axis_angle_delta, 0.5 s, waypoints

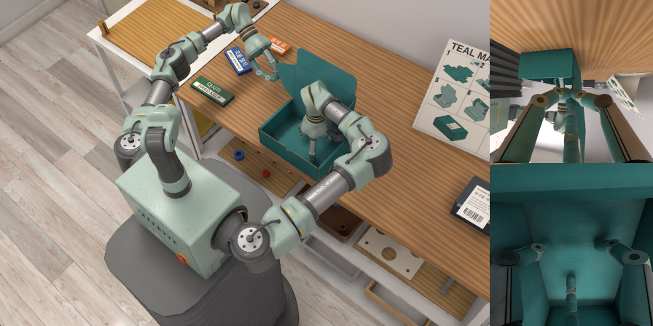R 507 -36 17, 0 0 -100, -84 54 0, 75, tips 0 -45 147, 41 24 146, -38 21 146. L 587 195 128, -19 -82 -54, 90 8 -43, 0, tips 0 7 147, 7 -4 147, -6 -4 148. Base. Camera -248 -616 1346, 35 45 -83, 67 -74 -12

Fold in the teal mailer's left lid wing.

right position: 0.1 -0.1 -1.4; rotation: -0.09 -0.11 0.99 1.4; gripper: 9.3; thumb: 0.0 -0.4 0.0; index: 1.5 1.3 0.2; middle: 0.0 0.0 0.1
left position: -1.5 -4.1 -0.1; rotation: -0.69 0.14 -0.71 9.5; thumb: 0.0 -0.6 -0.3; index: -0.5 0.3 -0.2; middle: 0.6 0.4 -0.4
base: 0.0 0.0 0.0
